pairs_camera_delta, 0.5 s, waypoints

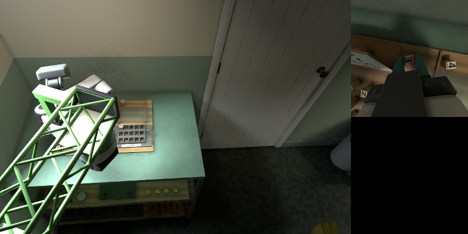R -442 -95 1568, -23 23 95, 91 -30 30, 33. Base. Camera 1266, 6 -61 -79

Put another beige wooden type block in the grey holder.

position x=+0 y=+4 z=+5 rotation rx=+0.4 ry=-0.1 rz=+0.2 grip=-33 | base forward=+0 left=+0 turn_left=+0.0
